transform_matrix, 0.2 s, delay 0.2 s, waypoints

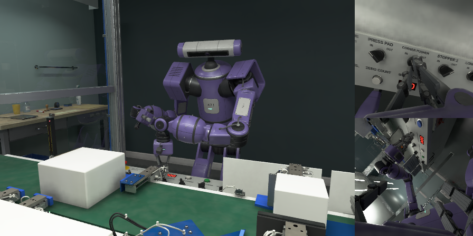R 187 -282 1002, 44 88 -20, -81 29 -51, 128. L 440 -126 822, 0 -1 -100, 44 -90 1, 9. Camera 1497 409 1299, -90 -39 -17, -40 92 -1
right matrix: 0.387 -0.811 0.439 0.187 -0.385 0.290 0.876 -0.282 -0.838 -0.507 -0.200 1.002; gripper: 0.128
left matrix: 0.898 0.439 0.004 0.440 0.439 -0.898 -0.006 -0.126 0.001 0.007 -1.000 0.822; gripper: 0.009

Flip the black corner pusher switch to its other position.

right matrix: 0.379 -0.815 0.438 0.187 -0.384 0.292 0.876 -0.281 -0.842 -0.500 -0.203 1.003
left matrix: 0.731 0.683 0.001 0.442 0.683 -0.731 0.000 -0.128 0.001 0.000 -1.000 0.822
